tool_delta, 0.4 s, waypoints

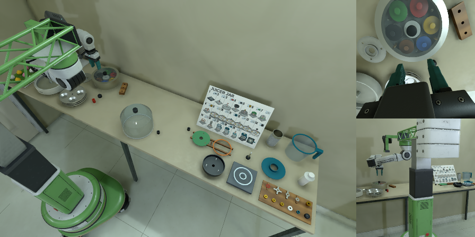R -570 962 1223, 0 100 0, 89 0 -45, 48. Base. Camera 1977, 3 79 62, 100 -4 0

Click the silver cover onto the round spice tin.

done
